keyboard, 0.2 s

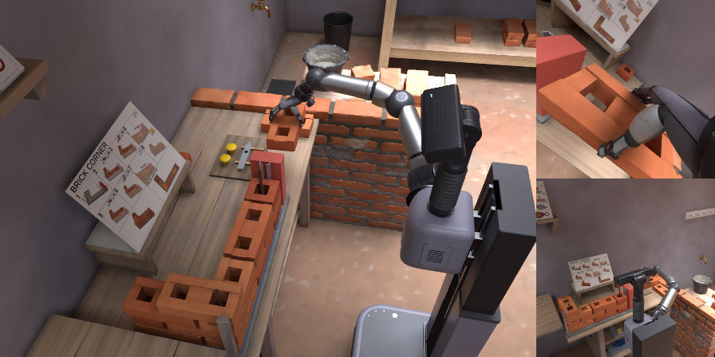R -4 1090 1314, -5 98 -21, -97 0 23, 81, tips 12 -11 102, 17 99 98, 3 98 99, -10 99 96. Base. Camera 1344, -5 72 69, 100 7 0

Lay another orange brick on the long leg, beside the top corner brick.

> a8 r34 s27
